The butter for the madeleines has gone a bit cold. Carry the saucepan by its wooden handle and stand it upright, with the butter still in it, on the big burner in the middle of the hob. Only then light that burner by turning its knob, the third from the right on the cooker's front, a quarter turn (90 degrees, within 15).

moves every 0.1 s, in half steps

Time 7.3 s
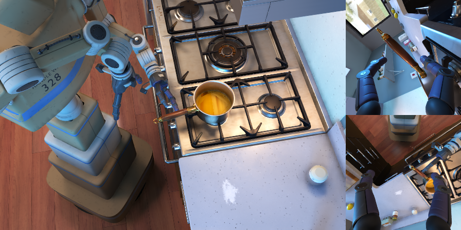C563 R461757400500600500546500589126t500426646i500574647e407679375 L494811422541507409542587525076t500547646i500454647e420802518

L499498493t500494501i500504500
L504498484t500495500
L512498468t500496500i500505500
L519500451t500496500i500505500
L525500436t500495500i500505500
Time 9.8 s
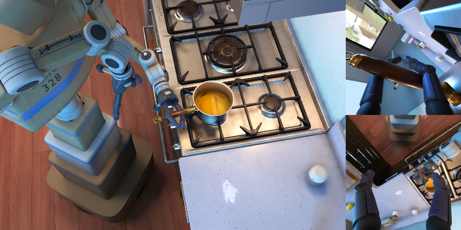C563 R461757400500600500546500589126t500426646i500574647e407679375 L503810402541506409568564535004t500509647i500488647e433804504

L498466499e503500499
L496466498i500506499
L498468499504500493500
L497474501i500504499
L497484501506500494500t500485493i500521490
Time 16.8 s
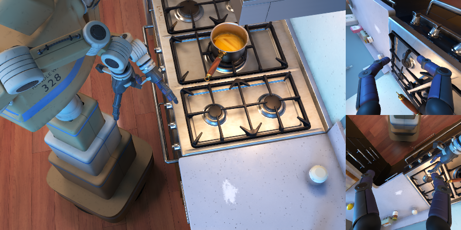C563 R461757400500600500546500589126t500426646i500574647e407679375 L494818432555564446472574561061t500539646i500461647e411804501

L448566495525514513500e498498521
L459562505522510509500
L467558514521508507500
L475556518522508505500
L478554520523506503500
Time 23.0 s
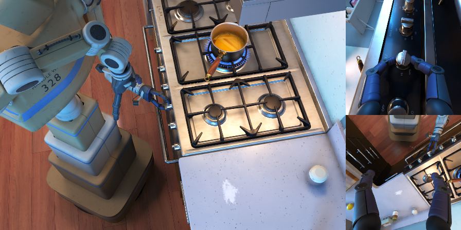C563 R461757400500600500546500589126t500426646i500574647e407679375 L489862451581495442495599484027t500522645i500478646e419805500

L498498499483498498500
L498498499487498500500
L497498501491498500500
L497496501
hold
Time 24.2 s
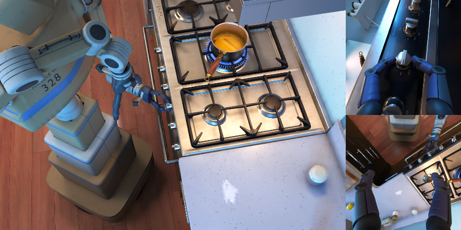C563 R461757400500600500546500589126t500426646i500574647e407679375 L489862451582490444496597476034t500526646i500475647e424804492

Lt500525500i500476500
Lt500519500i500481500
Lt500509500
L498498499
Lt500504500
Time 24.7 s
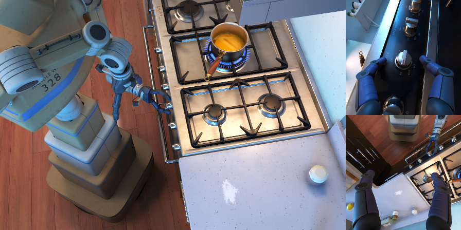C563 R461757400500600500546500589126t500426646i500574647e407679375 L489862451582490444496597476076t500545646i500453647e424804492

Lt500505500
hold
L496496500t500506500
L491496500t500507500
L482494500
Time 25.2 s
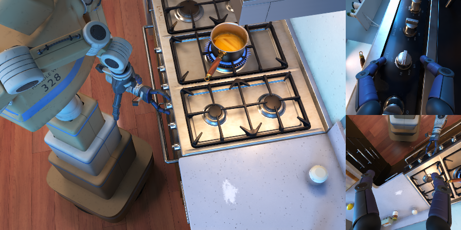C563 R461757400500600500546500589126t500426646i500574647e407679375 L489862451582490444496597476078t500547646i500453647e423805493

L473490499t500505500
L461486502t500501500
L449482502t500498500
L440478502498500499500t500497500
L438476501
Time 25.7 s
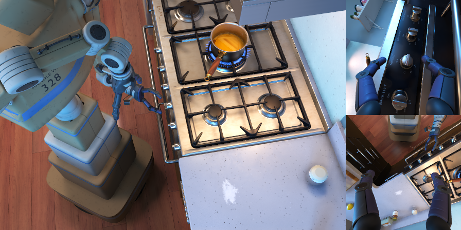C563 R461757400500600500546500589126t500426646i500574647e407679375 L478859451582490444495597476081t500550646i500453647e411804499

L444480500
L453482500t500499500e470494509
L466486500
L477490501
L488494501
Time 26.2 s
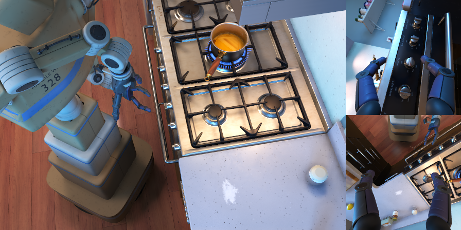C563 R461757400500600500546500589126t500426646i500574647e407679375 L467855451582490444495597476079t500548646i500453647e403803502

hold
hold
hold
hold
hold
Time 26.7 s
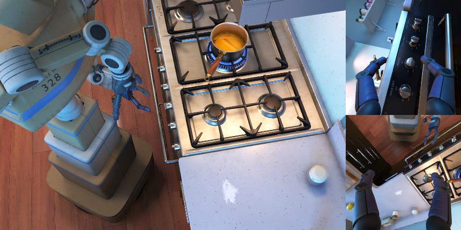C563 R461757400500600500546500589126t500426646i500574647e407679375 L467855451582489444496597476079t500548646i500453647e403802502

hold
hold
hold
hold
hold
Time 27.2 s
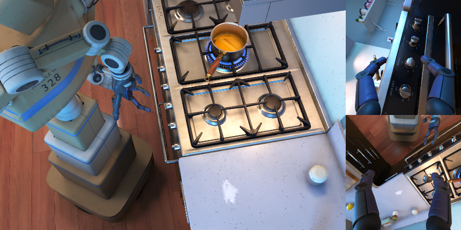C563 R461757400500600500546500589126t500426646i500574647e407679375 L467855451582489444496597476079t500548646i500453647e403802502

hold
hold
hold
hold
hold
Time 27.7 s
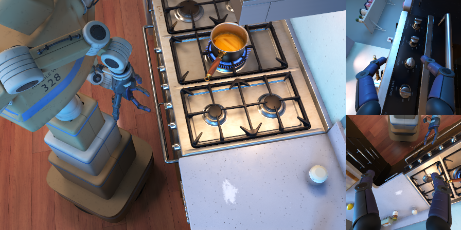C563 R461757400500600500546500589126t500426646i500574647e407679375 L467855451582489444496597475079t500548646i500453647e403802502

done
